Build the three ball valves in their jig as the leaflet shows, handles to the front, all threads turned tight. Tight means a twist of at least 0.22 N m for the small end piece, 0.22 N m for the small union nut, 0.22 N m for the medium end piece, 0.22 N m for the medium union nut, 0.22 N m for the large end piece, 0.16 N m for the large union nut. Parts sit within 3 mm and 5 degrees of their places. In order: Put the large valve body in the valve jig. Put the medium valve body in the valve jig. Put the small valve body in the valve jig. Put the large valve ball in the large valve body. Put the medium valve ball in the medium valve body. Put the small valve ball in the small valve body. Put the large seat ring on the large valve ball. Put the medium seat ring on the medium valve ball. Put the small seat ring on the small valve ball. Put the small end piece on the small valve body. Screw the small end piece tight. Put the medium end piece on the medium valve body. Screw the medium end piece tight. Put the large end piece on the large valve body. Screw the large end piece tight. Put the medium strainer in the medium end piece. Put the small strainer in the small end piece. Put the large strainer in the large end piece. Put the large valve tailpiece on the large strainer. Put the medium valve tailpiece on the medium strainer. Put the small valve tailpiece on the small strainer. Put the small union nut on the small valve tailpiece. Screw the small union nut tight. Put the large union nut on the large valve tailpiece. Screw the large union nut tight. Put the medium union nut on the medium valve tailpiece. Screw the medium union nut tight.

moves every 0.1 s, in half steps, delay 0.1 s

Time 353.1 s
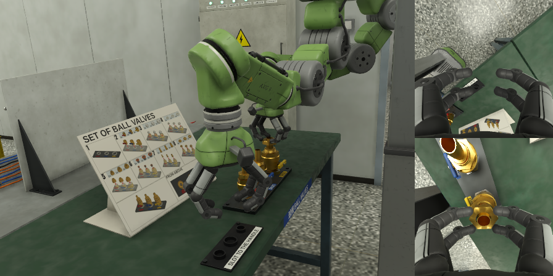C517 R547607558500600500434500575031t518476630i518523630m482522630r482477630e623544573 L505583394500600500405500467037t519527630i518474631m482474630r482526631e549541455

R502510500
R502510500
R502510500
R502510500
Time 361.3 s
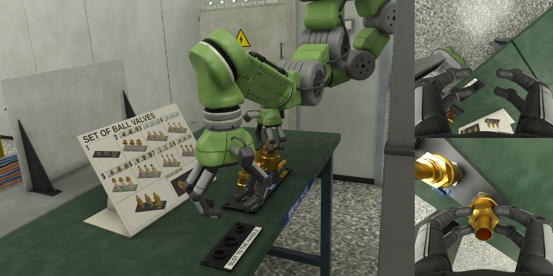C517 R547614558500600500473500596032t518475631i518523631m482524631r482474630e623550573 L505583394500600500405500467037t519527630i518474631m482474630r482526631e549541455

R502500500500508500500t500497500i500499500m500499500r500501500
R502500500500532500500t500500498i500493497m500495497r500504498
R502500500500562500500t500503497i500490496m500491495r500507496
R502500500500592502500t500504498i500492497m500492496r500506497
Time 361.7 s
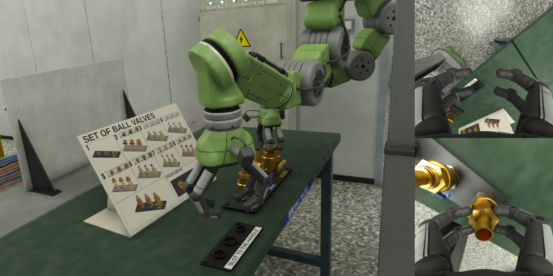C517 R547614558500600500488500599032t518474630i518522630m482523630r482477630e623550573 L505583394500600500405500467037t519527630i518474631m482474630r482526631e549541455

R502498500500606502500i500491497m500491497r500508497
R502498500500586500500t500504498i500490496m500490496r500509496
R500498500500558500500t500505498i500489495m500489495r500511495
R500498500500544500500t500504498i500490496m500491496r500509496
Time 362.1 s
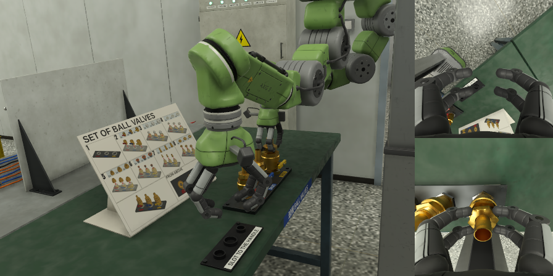C517 R547614558500600500550500586031t518475630i518522630m482522630r482476630e623553573 L505583394500600500405500467037t519527630i518474631m482474630r482526631e549541455

R500498500500540500500i500491496
R500498500500540500500t500505498i500489495m500490495r500510495
R500498500500544500500i500488495m500489495r500511495
R500498500500572500500t500506498m500488495r500512495
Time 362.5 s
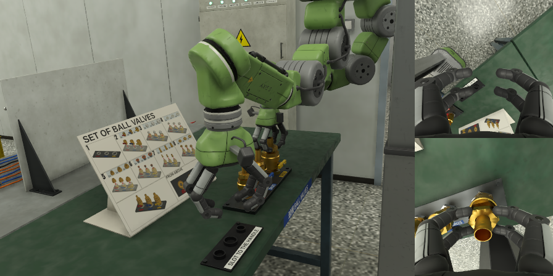C517 R547614558500600500574500567031t518475630i518522630m482522630r482476630e623554573 L505583394500600500405500467037t519527630i518474631m482474630r482526631e549541455

R500498500500602500500
R500500500502616500500
R500500502502620500500i500487494
R500500502500620500500
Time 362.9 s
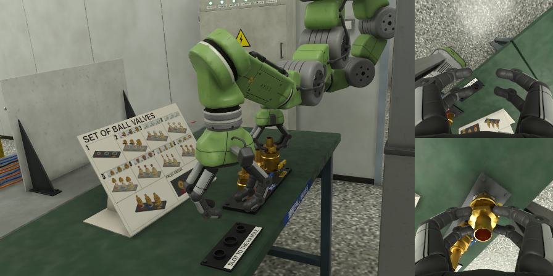C517 R548614558500600501600500501031t518475630i518522630m482522630r482476630e623556573 L506583394500600500405500467037t519527630i518474631m482474630r482526631e549541454

R500500502500620500500
R500500502500620500500
R501500502500620500500
R501500502500622500500
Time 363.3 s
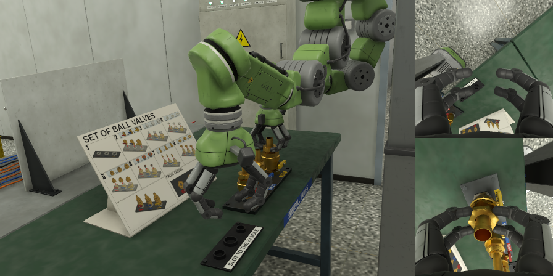C517 R547614557500600500564500423031t518475630i518522630m482522630r482476630e623559573 L506583394500600500405500467037t519527630i518474631m482474630r482526631e549541455

R501500502500622500500
R501500502500620500500
R501500502500620500500
R503500503500620500500
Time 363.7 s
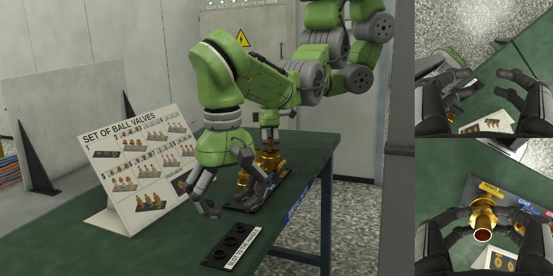C517 R547614557500600500482500402031t518475630i518522630m482522630r482476630e622561573 L505583394500600500405500467037t519527630i518474631m482474630r482526631e549541455

R503500503500620500500
R503500503500620500500
R503500503500620500500
R504500501500620500500
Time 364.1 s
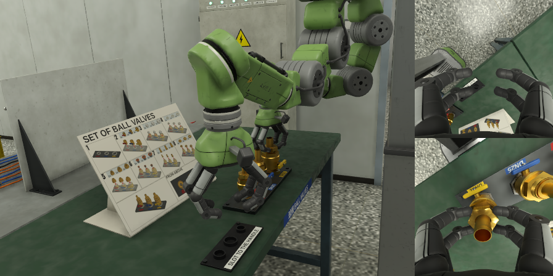C517 R547614558500600500413500451031t518475630i518522630m482522630r482476630e622563573 L505583394500600500405500467037t519527630i518474631m482474630r482526631e549541455

R504500501500616500500
R504500501500584500500
R504500501500550500500
R504500501500522500500t500505498i500489495m500490496r500510496
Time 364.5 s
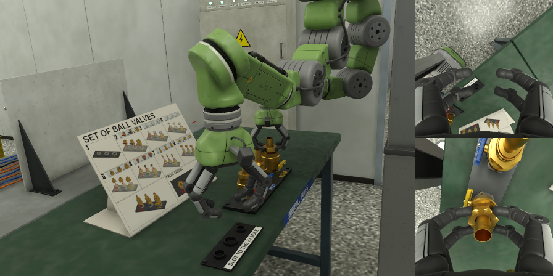C517 R547614558500600500402500520031t518475630i518522630m482522630r482476630e621565573 L505583394500600500405500467037t519527630i518474631m482474630r482526631e549541455

Rt500504498i500491496m500492496r500509496
Rt500505498i500489495m500490496r500510496
Ri500488495m500489495r500511495
Ri500490496m500491496r500509496
Rt500502500i500497499m500497499r500503499
R504500501500498500500t500499500i500501500m500501500r500499500
R504500501500496500500t500498500
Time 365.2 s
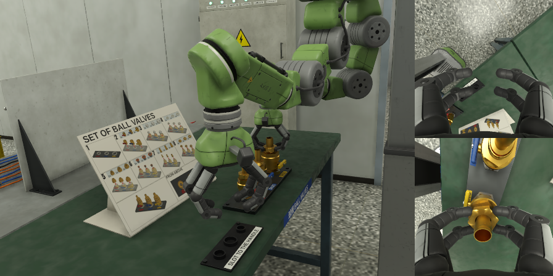C517 R547614558500600500403500525031t518475630i518522630m482522630r482476630e621565573 L505583394500600500405500467037t519527630i518474631m482474630r482526631e549541455

R504500501500490500500t500497500i500502500m500502500r500497500
R502498500500472500500t500497500i500503500m500503500r500497500
R502498500500450500500t500495500i500507500m500507500r500494500e502488500
R502500500500420500500i500508500m500507500
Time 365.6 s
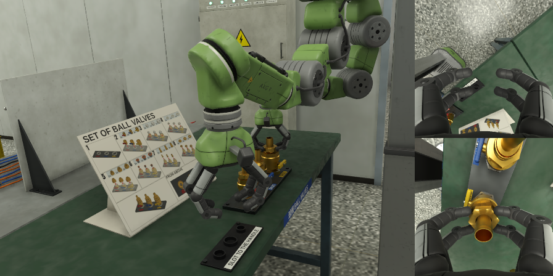C517 R547614558501600500401501516036t518472630i518524631m482524631r482474630e622565573 L505583394500600500405500467037t519527630i518474631m482474630r482526631e549541455

R502500500500398500500t500498500i500505500
R502500500498388500500m500502500
R502498500498386501500
R501498502500388502500
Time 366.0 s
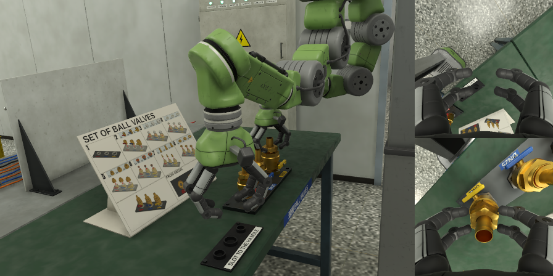C517 R547615558501600500414501450046t518469630i518531631m482531631r482470630e622563573 L505583394500600500405500467037t519527630i518474631m482474630r482526631e549541455

R502500500500388500500
R502500500500386500500
R502500500500386500500
R501498502500386500500
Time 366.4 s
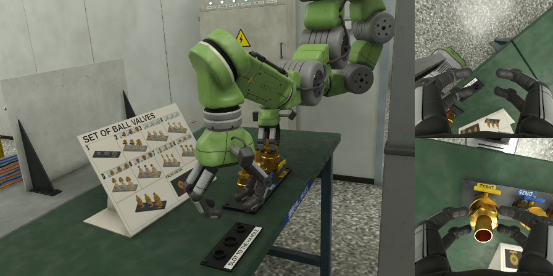C517 R547615558500600500478500402046t518469630i518531631m482531631r482469630e622561573 L505583394500600500405500467037t519527630i518474631m482474630r482526631e549541455

R501498502500388500500
R502500500500388500500
R502500500500386500500
R501500502500386500500
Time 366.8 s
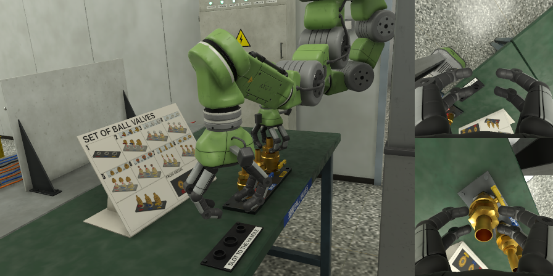C517 R547614558500600501557500418046t518469630i518531631m482531631r482469630e622559573 L505583394500600500405500467037t519527630i518474631m482474630r482526631e549541455

R501498502498386500500
R502500500498386500500
R502500500500386502500
R502500500500388502500
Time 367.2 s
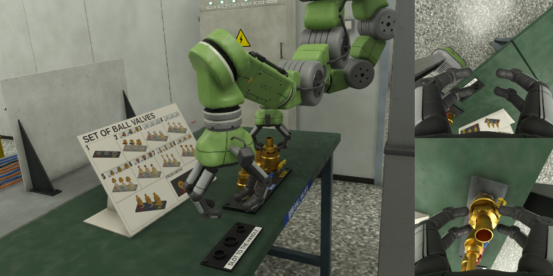C517 R547614558500600500599500488046t518469630i518531631m482531631r482469630e623557573 L505583394500600500405500467037t519527630i518474631m482474630r482526631e549541455

R502498500500388500500
R502498500500386500500
R501500502500386500500e502480500
R501500502500386500500
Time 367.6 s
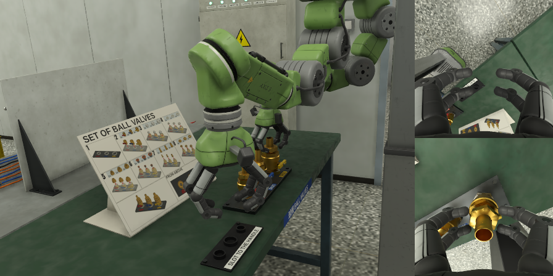C517 R547614558500600500576500565046t518469630i518531631m482531631r482469630e623555573 L505583394500600500405500467037t519527630i518474631m482474630r482526631e549541455

R501500502498386500500
R502500500498388500500
R502498500500396502500
R502498500500432502500
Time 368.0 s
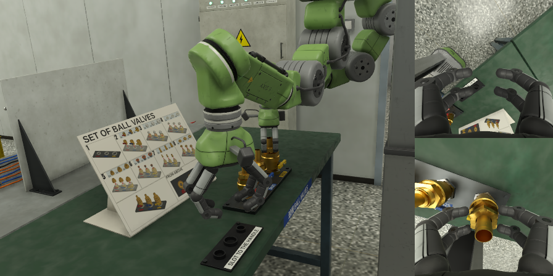C517 R547615558500600500503500600046t518469630i518531631m482531631r482469630e623551573 L505583394500600500405500467037t519527630i518474631m482474630r482526631e549541455

hold
R501500502500496500500
hold
hold
R502500500500502500500t500504500i500497500m500497500r500503500
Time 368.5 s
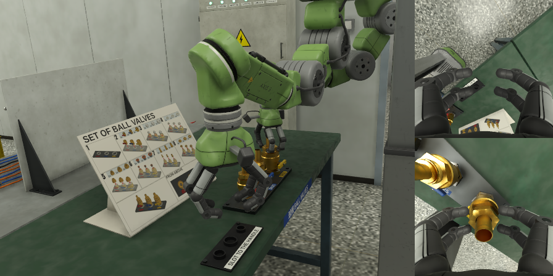C517 R547614558500600500473500596046t518469630i518531631m482531631r482469630e623550573 L505583394500600500405500467037t519527630i518474631m482474630r482526631e549541455

Rt500507500i500492500m500491500r500508500
R502498500500502500500i500495500m500495500r500507500
Ri500495500m500495500
R501498502500502500500i500495500m500496500r500505500
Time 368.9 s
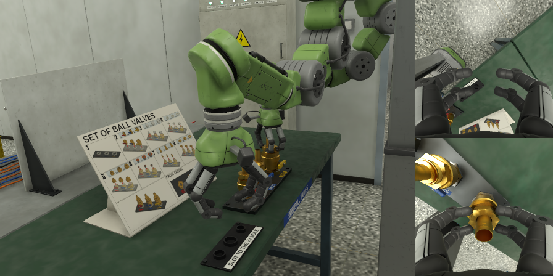C517 R547614558500600500474500597035t518475630i518526631m482525631r482475630e623550573 L505583394500600500405500467037t519527630i518474631m482474630r482526631e549541455

R501500502500506500500t500501500
R502500500500532500500t500500499i500496498m500496498r500504498
R502500500500564500500t500503498i500493496m500492496r500508496
R502500500500592500500t500506497i500489494m500487494r500512494
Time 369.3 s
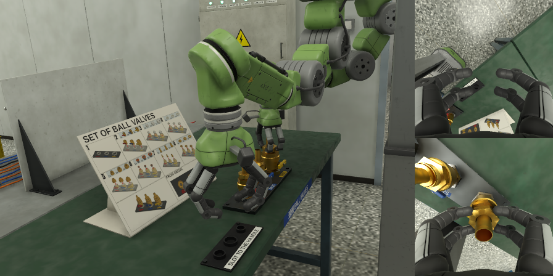C517 R547614558500600500484500599031t518475630i518523631m482524631r482477631e623550573 L505583394500600500405500467037t519527630i518474631m482474630r482526631e549541455

R502500500500610500500m500488494
R502500500500618500500
R502500500502620500500
R502500500502620500500
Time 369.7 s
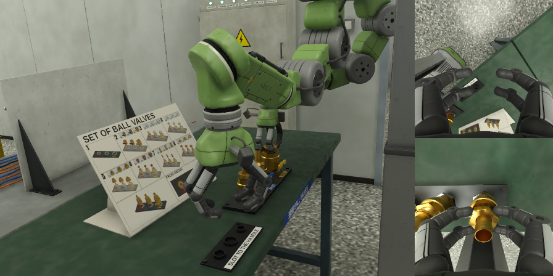C517 R547615558500600499556500583031t519476630i518523630m482523630r482477630e623553573 L505583394500600500405500467037t519527630i518474631m482474630r482526631e549541455

R502500500500622500500
R501500502500622500500
R501500502500620500500
R502500500500620500500
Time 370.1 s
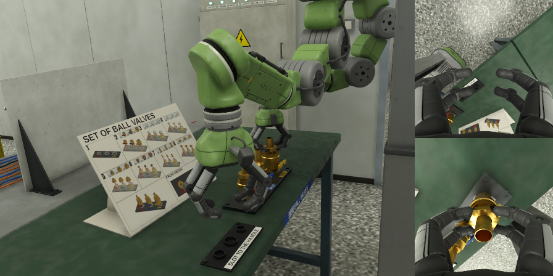C517 R547615558500600500600500509031t519476630i518523630m482523630r482477630e623556573 L505583394500600500405500467037t519527630i518474631m482474630r482526631e549541455

R501500502500620500500
R501500502500620498500
R501500502500620498500
R501500502500620500500
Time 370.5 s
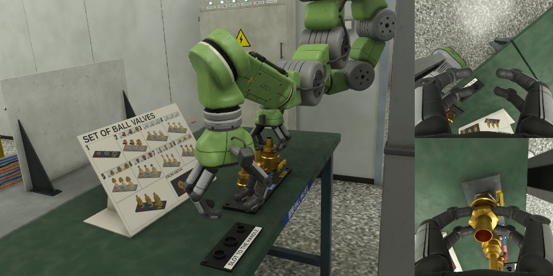C517 R547615558500600500571500429031t519476630i518523630m482523630r482477630e623559573 L505583394500600500405500467037t519527630i518474631m482474630r482526631e549541455

R501500502500620500500
R502500500500620500500
R502500500500620500500
R502500500500622500500
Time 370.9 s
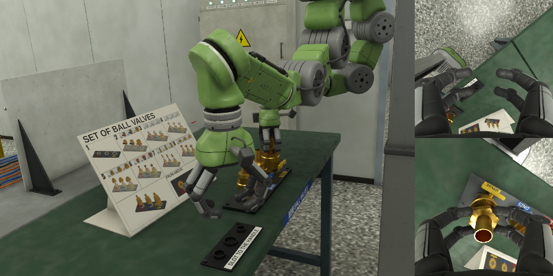C517 R547615558500600500491500400031t519476630i518523630m482523630r482477630e622561573 L505583394500600500405500467037t519527630i518474631m482474630r482526631e549541455

R502500500500622500500
R502500500500620500500
R504500501500620500500
R504500501500620500500
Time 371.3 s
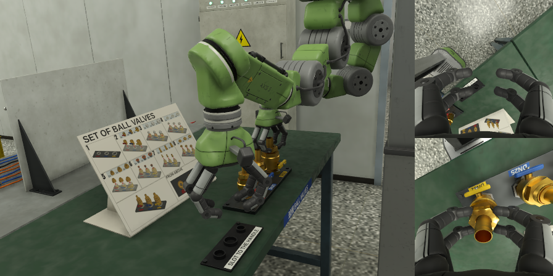C517 R547615558501600500417501444031t519476630i518523630m482523630r482477630e622563573 L505583394500600500405500467037t519527630i518474631m482474630r482526631e549541455

R502500500500614500500
R502498500500582502500
R502498500500546502500
R502498500500520500500
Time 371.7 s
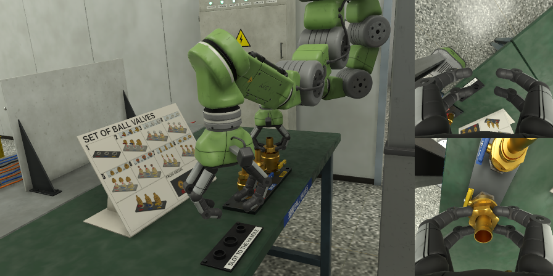C517 R547615558500600500402501517031t519476630i518523630m482523630r482477630e622565573 L505583394500600500405500467037t519527630i518474631m482474630r482526631e549541455

hold
hold
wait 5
R502498500500498502500t500503499i500494498m500494498r500507497
R502498500500496502500t500501500i500499500m500499500r500501500
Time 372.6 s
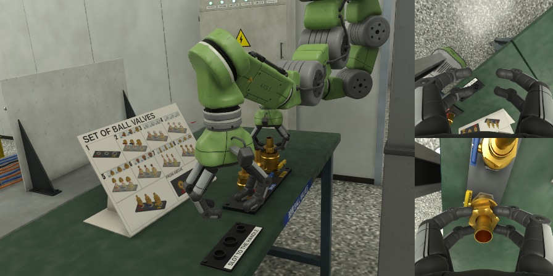C517 R547615558501600500403501526031t519476630i518523630m482523630r482477630e621565573 L505583394500600500405500467037t519527630i518474631m482474630r482526631e549541455

R502498500500496500500t500499500i500501500m500501500r500499500
R502498500500492500500t500498500i500502500m500502500r500498500
R502498500500472500500t500497500i500503500m500503500r500497500
R502498500500448500500t500497500i500503500m500503500r500497500e502490500
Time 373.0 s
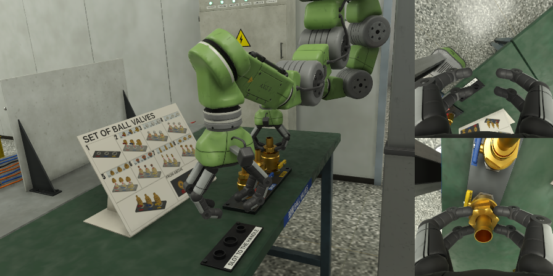C517 R547615558500600500403500522033t519475630i518524630m482524631r482476631e622565573 L505583394500600500405500467037t519527630i518474631m482474630r482526631e549541455

R502500500500420500500t500495500i500506500m500506500r500494500
R502500500500400500500
R502500500500390500500i500504500
R503500503500386500500
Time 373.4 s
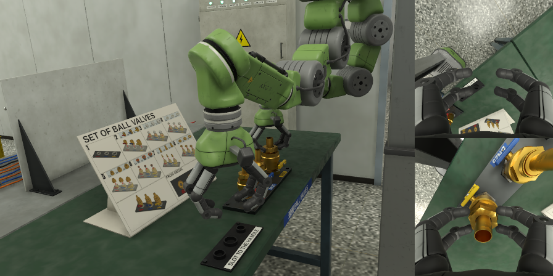C517 R547614558500600500405500469043t519470630i518529631m482529631r482471631e622563573 L505583394500600500405500467037t519527630i518474631m482474630r482526631e549541455

R501500502500386500500
R502500500500386500500t500500501
R502498500498386500500
R502498500498386500500
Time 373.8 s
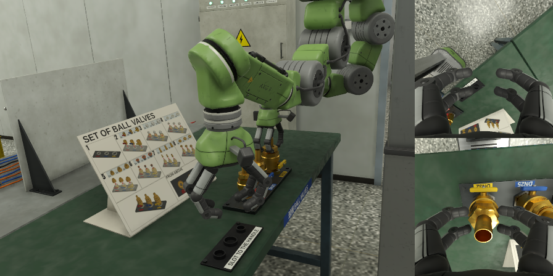C517 R547615558500600501459501409045t519469630i518530631m482531631r482469631e622562573 L505583394500600500405500467037t519527630i518474631m482474630r482526631e549541455

R501500502500388500500
R501500502500388500500
R502500500500386500500
R502498500500386502500
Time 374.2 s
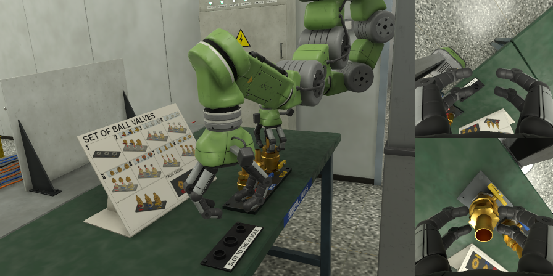C517 R547615558501600500539500408045t519469631i518530631m482531631r482469631e622560573 L505583394500600500405500467037t519527630i518474631m482474630r482526631e549541455

R504500501500386500500
R501500502500386500500
R502500500500386500500e502482500
R502498500498388500500
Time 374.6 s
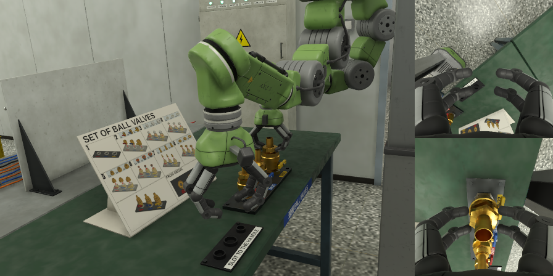C517 R547615558500600501595500467045t519469631i518530631m482531631r482469631e623558573 L505583394500600500405500467037t519527630i518474631m482474630r482526631e549541455

R502498500498388500500
R501500502500386502500
R501500502500386502500
R504500501500388500500
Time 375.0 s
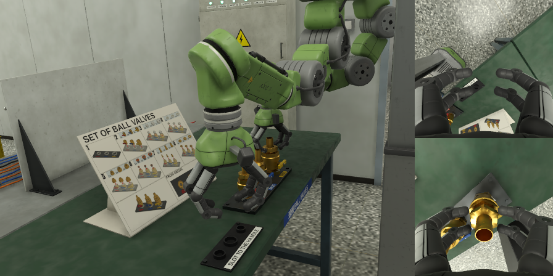C517 R547614558500600500588500548045t519469631i518530631m482531631r482469631e623554573 L505583394500600500405500467037t519527630i518474631m482474630r482526631e549541455

R502498500500388500500
R502498500500386500500
R501500502500386500500
R501500502498394500500
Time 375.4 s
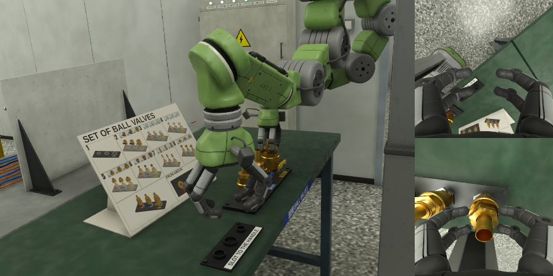C517 R547614558500600500524500597045t519469631i518530631m482531631r482469631e623552573 L505583394500600500405500467037t519527630i518474631m482474630r482526631e549541455

R501500502498432500500
hold
hold
hold
